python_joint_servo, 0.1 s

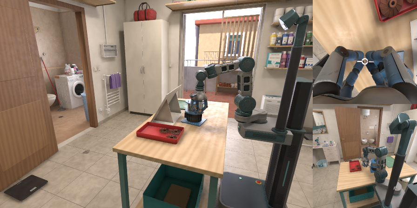R joints -51 35 0 113 0 67 85, 462 219 156, 0 0 -100, 36 -93 0, 13, tips 0 -16 155, 15 0 155, 0 16 155, -15 0 155. Torso joints 582. Base. Camera 291 1435 585, 36 -88 -29, -93 -38 -1
arm.servo_j([-0.893, 0.603, -0.007, 1.977, -0.002, 1.175, 1.491])
arm.gripper.move(0.013)
arm.move_thumb(0.000, -0.016, 0.155)
arm.move_index(0.015, 0.000, 0.155)
arm.move_middle(0.000, 0.016, 0.155)
arm.move_ring(-0.015, 0.000, 0.155)
torso.move(0.582)
base.move(0.000, 0.000, 0.000)

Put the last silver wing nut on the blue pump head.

arm.servo_j([-0.952, 0.584, 0.107, 2.009, -0.014, 1.019, 1.623])
arm.gripper.move(0.012)
arm.move_index(0.015, 0.000, 0.154)
arm.move_middle(0.000, 0.016, 0.154)
arm.move_ring(-0.016, 0.000, 0.155)
